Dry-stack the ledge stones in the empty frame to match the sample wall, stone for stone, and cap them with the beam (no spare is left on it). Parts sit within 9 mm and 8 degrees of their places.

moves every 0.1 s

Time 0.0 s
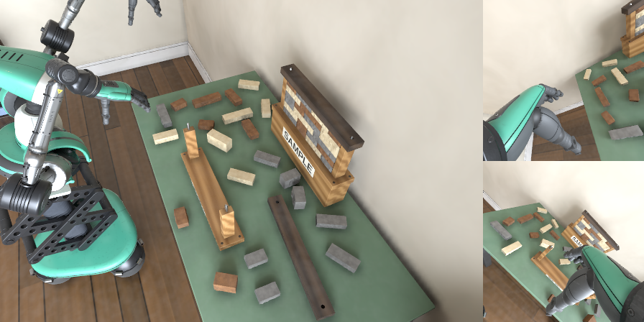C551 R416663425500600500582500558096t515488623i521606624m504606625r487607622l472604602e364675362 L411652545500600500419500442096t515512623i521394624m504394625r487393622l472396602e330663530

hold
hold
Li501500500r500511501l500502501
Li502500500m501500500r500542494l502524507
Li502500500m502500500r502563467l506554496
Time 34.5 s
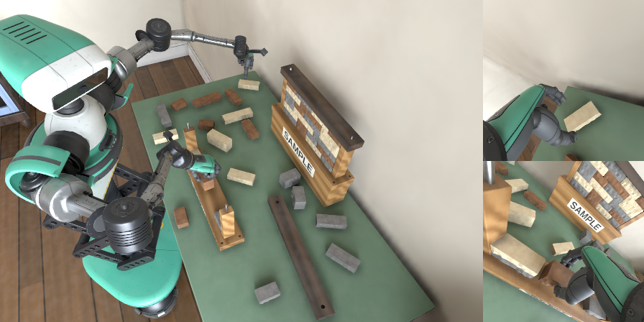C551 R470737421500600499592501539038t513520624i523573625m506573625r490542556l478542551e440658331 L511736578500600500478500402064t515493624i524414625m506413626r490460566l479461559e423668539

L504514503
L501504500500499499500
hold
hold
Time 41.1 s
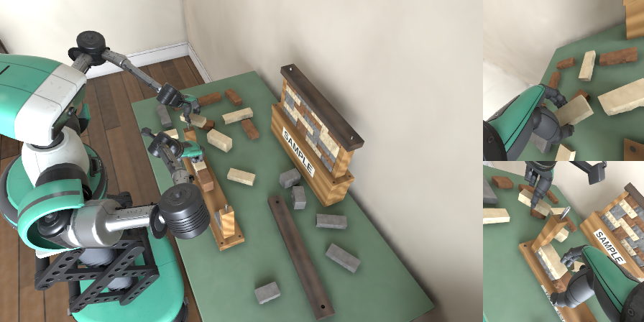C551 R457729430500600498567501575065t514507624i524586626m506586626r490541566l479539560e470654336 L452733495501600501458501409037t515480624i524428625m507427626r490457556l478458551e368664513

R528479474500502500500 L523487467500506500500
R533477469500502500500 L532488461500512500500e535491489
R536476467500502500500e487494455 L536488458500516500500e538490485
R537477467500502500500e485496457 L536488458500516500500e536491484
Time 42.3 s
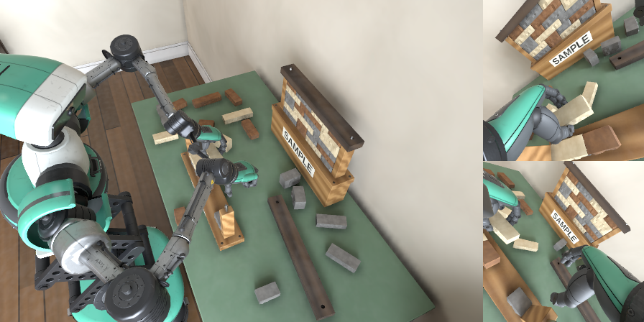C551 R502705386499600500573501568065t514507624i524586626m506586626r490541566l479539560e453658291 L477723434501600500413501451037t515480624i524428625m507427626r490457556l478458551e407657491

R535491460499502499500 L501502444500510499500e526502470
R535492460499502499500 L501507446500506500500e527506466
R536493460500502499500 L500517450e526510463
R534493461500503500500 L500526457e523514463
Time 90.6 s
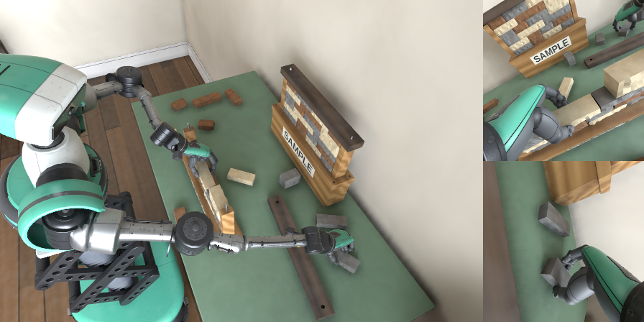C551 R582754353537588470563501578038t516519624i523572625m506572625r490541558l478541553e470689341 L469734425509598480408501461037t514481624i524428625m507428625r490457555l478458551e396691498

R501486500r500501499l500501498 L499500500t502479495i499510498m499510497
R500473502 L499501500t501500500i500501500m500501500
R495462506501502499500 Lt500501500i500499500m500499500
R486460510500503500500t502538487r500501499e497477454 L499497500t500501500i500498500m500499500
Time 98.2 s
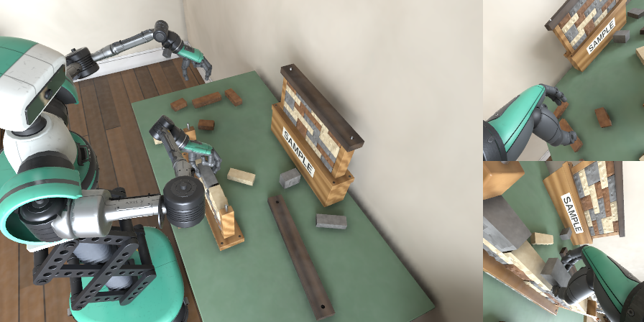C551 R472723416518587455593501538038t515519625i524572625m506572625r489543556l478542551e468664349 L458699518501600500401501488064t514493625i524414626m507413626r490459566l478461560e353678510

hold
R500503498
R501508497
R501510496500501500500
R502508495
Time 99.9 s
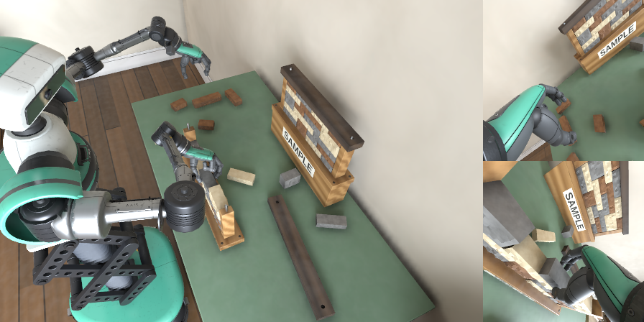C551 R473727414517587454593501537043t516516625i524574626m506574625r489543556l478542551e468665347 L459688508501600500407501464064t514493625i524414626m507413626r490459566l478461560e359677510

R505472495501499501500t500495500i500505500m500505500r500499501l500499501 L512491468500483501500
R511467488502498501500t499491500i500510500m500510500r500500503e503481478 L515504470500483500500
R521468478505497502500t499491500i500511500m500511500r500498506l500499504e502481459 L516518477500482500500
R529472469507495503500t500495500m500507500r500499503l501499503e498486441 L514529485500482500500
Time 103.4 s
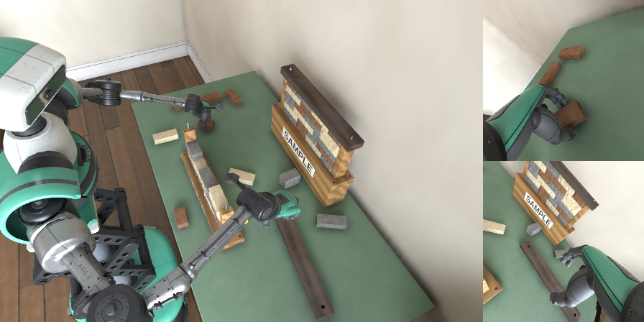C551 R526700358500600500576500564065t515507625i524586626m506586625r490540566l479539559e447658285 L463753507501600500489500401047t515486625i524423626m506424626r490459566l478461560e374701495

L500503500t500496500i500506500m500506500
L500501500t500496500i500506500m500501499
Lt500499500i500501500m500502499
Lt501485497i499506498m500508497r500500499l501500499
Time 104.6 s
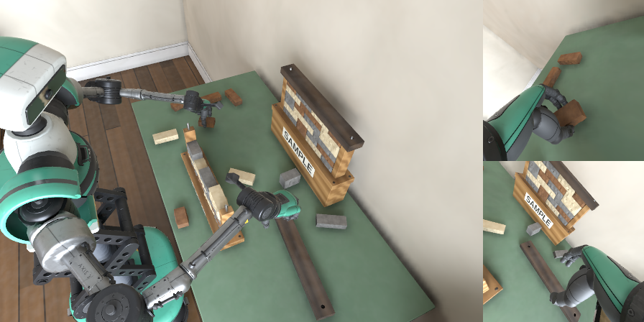C551 R526700359500600500576500564065t515507625i524586626m506586625r490540566l479539559e447658285 L465744503501600500481500402037t515481624i524429625m506429625r490460559l479460554e375699496

L516466465500516500500e512491501
L516469461500516500500e515494497
L515471459500516500500m500519493r500499498l500499499e516495495
L513470460500516500500e515494495
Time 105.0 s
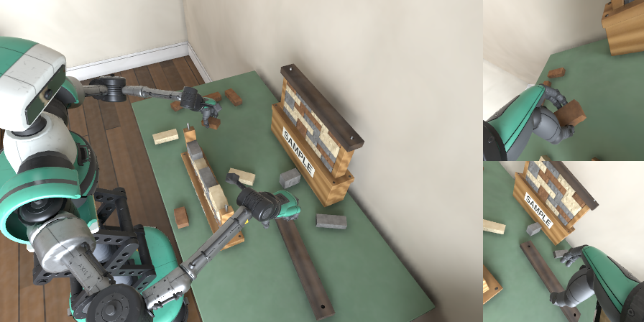C551 R526700358500600500576500564065t515507625i524586626m506586625r490540566l479539559e447657285 L471730487501600500459500409037t515481624i524429625m506429625r490459557l479460552e381696495

L510470459500517500500e515494495
L506470458500517500500r499498499l500499499e514495496
L501471458500517500500e513495496
L497473457499517500500e511496496
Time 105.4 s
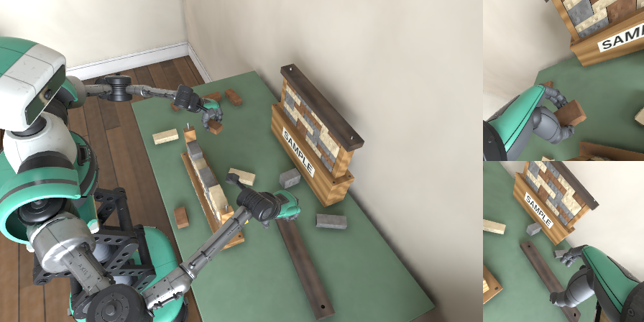C551 R526700358500600500576500564065t515507625i524586626m506586625r490540566l479539559e447658285 L474719471501600501440501420037t515481624i524429625m507429625r490457556l478459551e387693493

L493477455499517500500e510497495
L489484453499517500500e509500493
L486490452500516500500e508502492
L485498452500516500500e507505491
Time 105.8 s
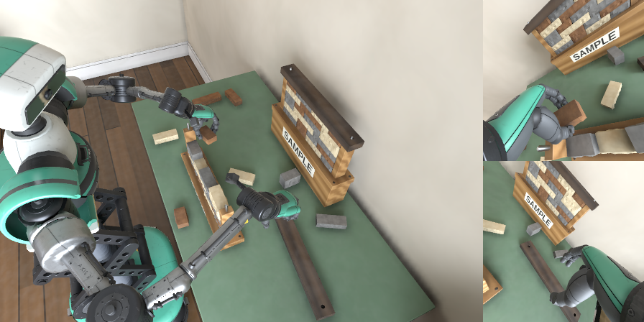C551 R526700358500600500576500564065t515507625i524586626m506586625r490540566l479539559e447657285 L470711449501600500420501440037t515481624i524429625m507429625r489457556l478458551e392693490

L486507454499516500500e504508491
L489515464499515500500
L493519479500511500500
L496517490500507500500
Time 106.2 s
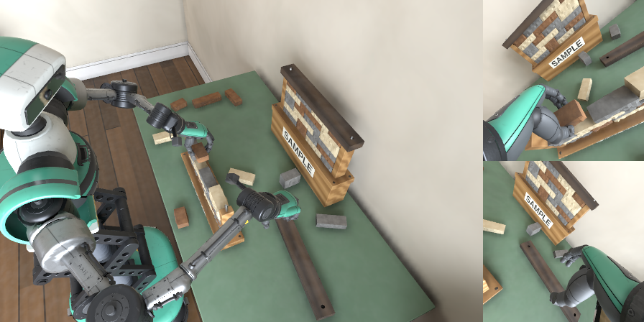C551 R526700358500600500576500564065t515507625i524586626m506586625r490540566l479539559e447657285 L466716434501600500409501459037t515481624i524429625m507429625r489457556l478458551e392697487

hold
hold
L500499500499500500500
hold
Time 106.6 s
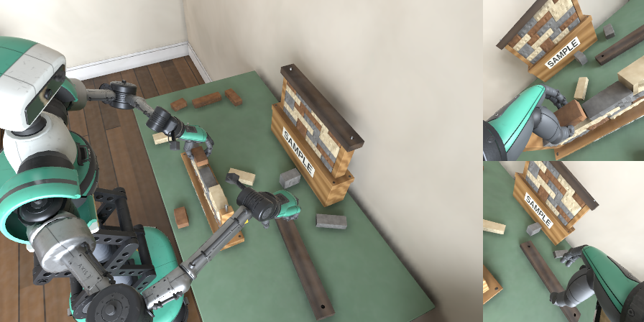C551 R526700358500600500576500564065t515507625i524586626m506586625r490540566l479539559e447657285 L465718433501600500408501461037t515481624i524429625m507429625r489457556l478458551e391697487

hold
L499503502
L499506503
L500508502500499500500
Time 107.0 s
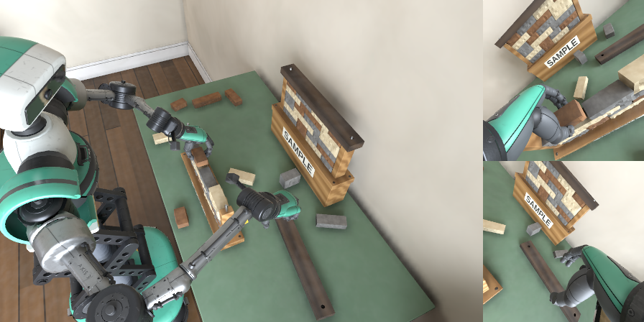C551 R526700358500600500576500564065t515507625i524586626m506586625r490540566l479539559e447657285 L465720433501600499408501461037t515481624i524429625m507429625r489457556l478458551e390698488

L500508501
L500510500
L499511500
L499511500
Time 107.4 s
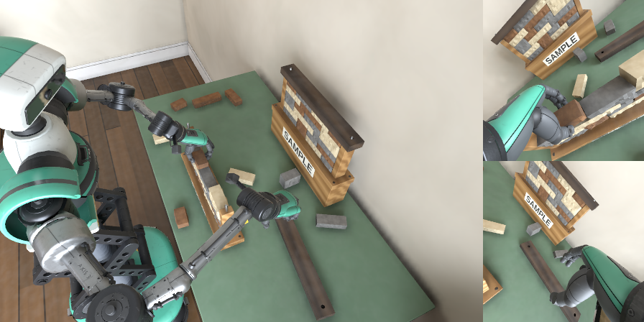C551 R526700358500600500576500564065t515507625i524586626m506586625r490540566l479539559e447657285 L465724433501600499408501460037t515481624i524429625m507429625r489457556l478458551e388699487

L500510500
L500507500
L500505500
hold
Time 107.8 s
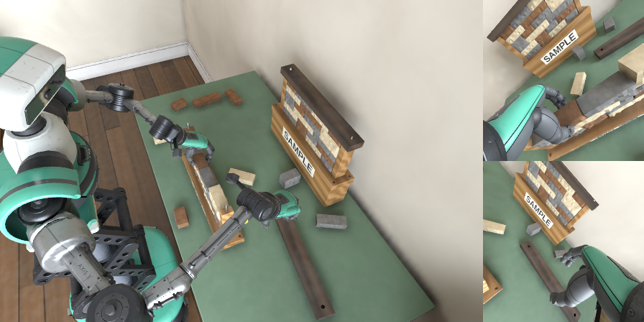C551 R526700358500600500576500564065t515507625i524586626m506586625r490540566l479539559e447657285 L465728433501600499408501460037t515481624i524429625m507429625r489457556l478458551e387701487

hold
hold
R496504512499498500500 Lt502480496i499510498m499510498
R492510524498495499500 L500499501t500499500i500501500m500501500
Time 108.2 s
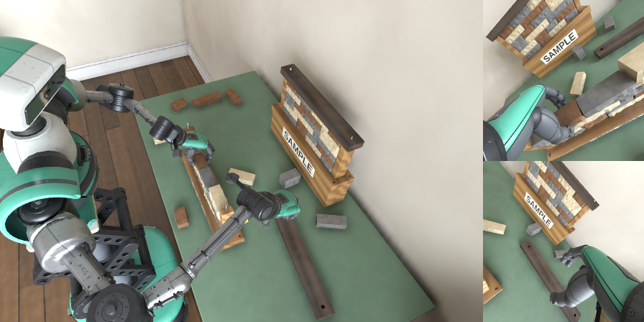C551 R526700359500600500576500565065t515507625i524586626m506586625r490540566l479539559e448658286 L465728433501600499408501460038t515481624i524429625m507429625r489457556l478458551e387701487

R488515537498492498500e513500514 Lt500501500i500499500m500499500
R486516544498491498500e516500518 L500498501t500501500i500498500
R485516548498490497500e517502520 L499490500t500501500i500498500m500498500
R484517548498490497500e518504523 L498481500t500502500i500498500m500498500
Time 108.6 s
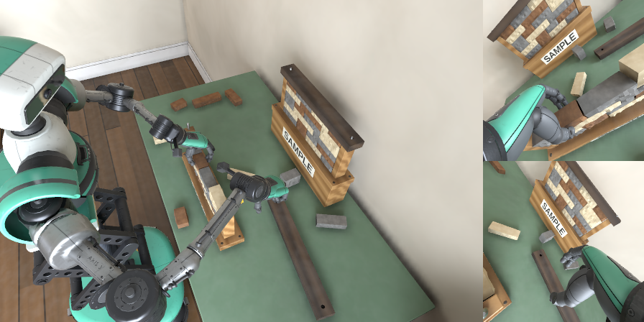C551 R520708378503600496567501574065t515507625i524586626m506586625r490540566l479539559e454658293 L465727434501600499408501460043t515484625i524426626m507426626r489457556l478458551e387700487

R484515548498491497500 L497471506500501500500t500506499i500493499m500492499r500502504l500501503e505488506
R484516548498491497500 L494466514500503500500t500509499i499488499m500488499r500501503e499484513
R483517548498490497500 L488468527501508500500t500507500i499490500r500502507l501502506e483483524
R483518548498490497500 L483474538500515500500m499495500r500501504l501501503
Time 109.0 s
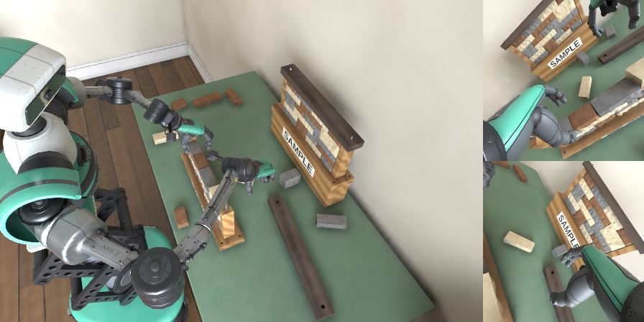C551 R514715398508599493555501583065t515507625i524586626m506586625r490540566l479539559e461660305 L462714440501600500406501466062t515492624i524415625m507415625r490458560l478460554e385695493

R484518547499491497500 L481482546500518500500t500501500r500500504
R484521546499491497500 L480489550500518501500r500500502l500500502
R484522545499490496500 L481495550500518501500r500500502
R484525543499490496500 L482500550500518500500r500500502
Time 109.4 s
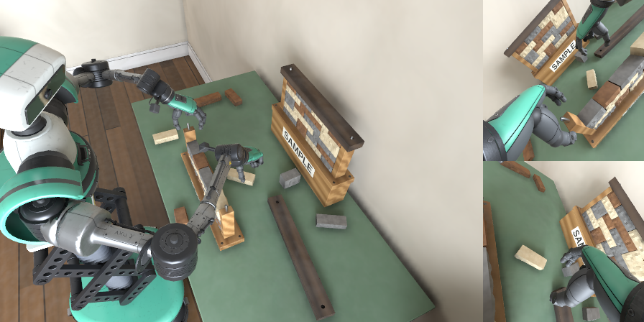C551 R507724418514599492543501590065t515507625i524586626m506586625r490540566l479539559e466664320 L454708460501600500400501492064t515493624i523414625m506414625r490459564l478461558e363685506

R486528540499492497500e505511534 L483505551500518500500l501500502
R487531535499494498500e503512533 L483508551500518500500r500501501
R491530523500496498500e501512524 L483511550500517500500
R496526512e499512513 L484513550500517500500r500501501
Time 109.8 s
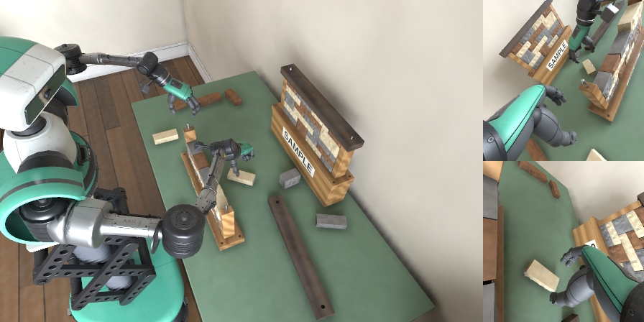C551 R502737433518598492534502594065t515507625i524586626m506586625r490540566l479539559e468670333 L446712482501600500402501518064t515493624i523414625m506414625r490460566l479461559e342672510

R499514504 L485514549500518500500
L486515549500518500500
L486517548500518500500
L485518548500518500500
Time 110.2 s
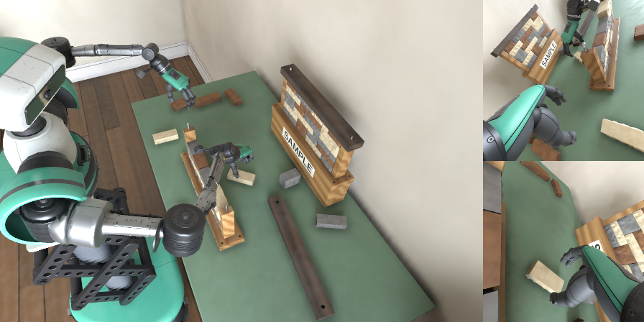C551 R502740434519598492534501594065t515507625i524586626m506586625r490540566l479539559e468672335 L440718503501600499410501543064t515493624i523414625m506414625r490460566l479461560e336668510

L485518548501518500500
L486518549501518500500
L486516549501519500500
L485517549501518500500
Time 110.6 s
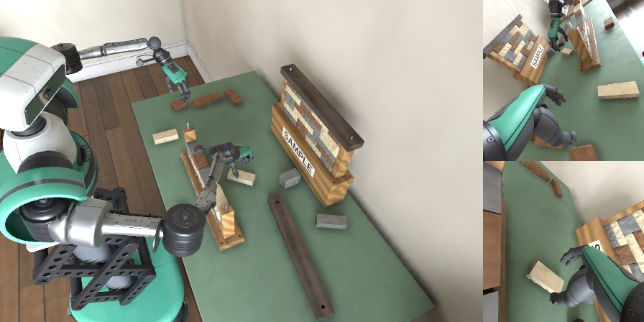C551 R502740434519598492534501594065t515507625i524586626m506586625r490540566l479539559e468672335 L434726525501600499425501566064t515493624i523414625m506414625r490460566l479461560e341674510

L486521547501516500500
L487525541501513501500
L491526526501507501500e525508498
L496524513
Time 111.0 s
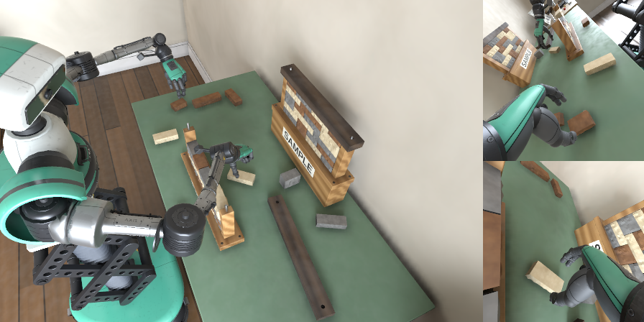C551 R502740434519598492534501594065t515507625i524586626m506586625r490540566l479539559e468672335 L428736541501600498438502578064t515493624i523414625m506414625r490460566l479461560e354681509

L498515505
hold
hold
hold
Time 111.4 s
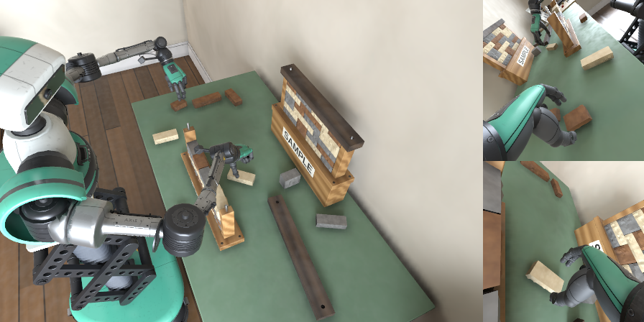C551 R502740434519598492534501594065t515507625i524586626m506586625r490540566l479539559e468671335 L428740542501600500438501578064t515493624i523414625m506414625r490460566l479461560e355682508

R501508500500501500500t500501500i500498500m500497500
R502517499t500503500i500496500m500495500
R501524499t500504500m500495500
R501525499i500496500m500495500
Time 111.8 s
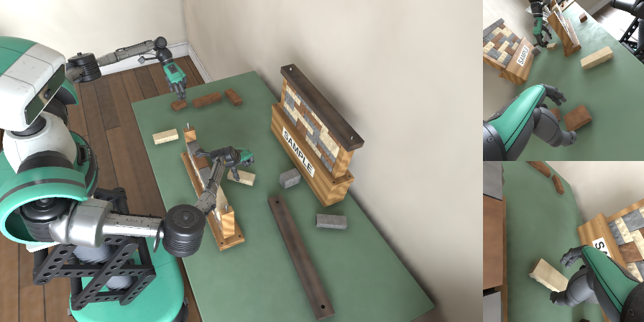C551 R502747434519598492535501594059t516509625i524583626m506582625r490540566l479539559e467675336 L428740542501600500438501578064t515493624i523414625m506414625r490460566l479461560e355682508

R500522500t499504500i500495500m500495500
R500515500i500495500m500495500
R500508500t500504500i500495500m500495500
R500503499t500504500i500494500m500495500
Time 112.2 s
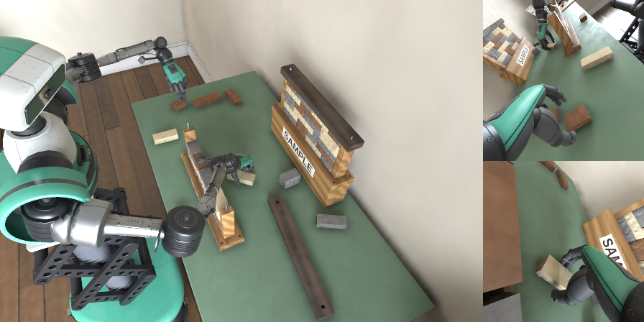C551 R503754434519598492535501594049t515513625i524577626m506576625r490540566l479539559e466678337 L428740542501600500438501578064t515493624i523414625m506414625r490460566l479461560e355682508

R500501499t500504500i500494500m500500499
Rt500505500i500494500m500501500
Rt500505500i500500499
R500500500t500501499i499498499m500499500
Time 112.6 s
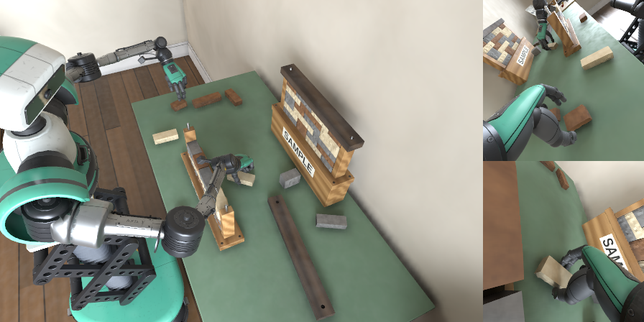C551 R503754434519598492535501594043t515517625i524573626m506576625r490540566l479539559e466678337 L428740542501600500438501578064t515493624i523414625m506414625r490460566l479461560e355682508

R500498500500501500500t501515497i499491498m500492498r500500499l500500499
R499489501500504500500t502528493i498483497m499486496r500500497l500500497
R497477501500507500500t504538487i498479494m499483494l501500497
R492464502500510500500r500500497e504485497
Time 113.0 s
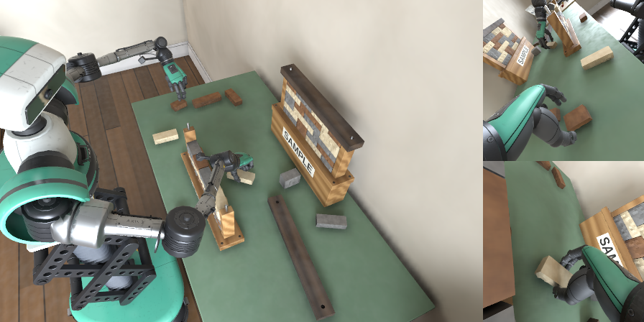C551 R502750434518598491540501592038t515519624i524572625m506573625r490540563l479539557e466677337 L428740542501600500438501578064t515493624i523414625m506414625r490460566l479461560e355682508

R487455503500514500500t504538487i498478494m500483494r500500497l501501498e505481499
R482452504500516499500l500500498e504482501
R478453504500516500500r500500497l500500498e503484505
R474455504500516500500l500500498e503483508
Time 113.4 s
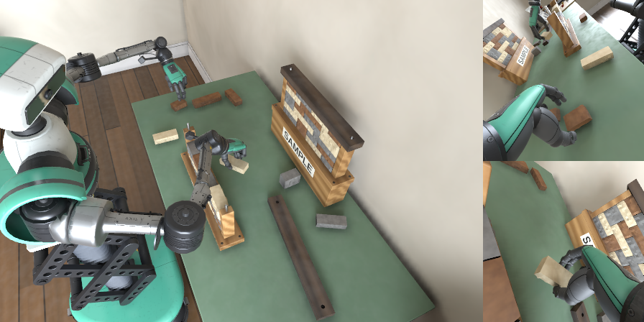C551 R495731435516598488559500581038t515519624i525571626m507573625r491540560l479540554e468670337 L428740542501600500438501578064t515493624i523414625m506414625r490460566l479461560e355682509

R471457503500516500500r500501497l500501498
R467461503499516500500
R464465504499517501500
R460473505500517501500r499501499l500501498
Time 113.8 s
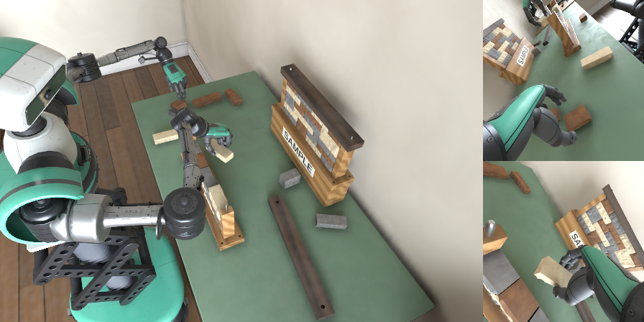C551 R481715436513598485577500564038t514519624i525571626m507573625r491541558l479541552e469664343 L428740542501600500438501578064t515493624i523414625m506414625r490460566l479461560e355682509

R458482507500517500500e497492531 L500500500
R459493510499516500500e494496536
R464503512499514501500t506538486r500501499e492503536
R476511510500511501500e492508527
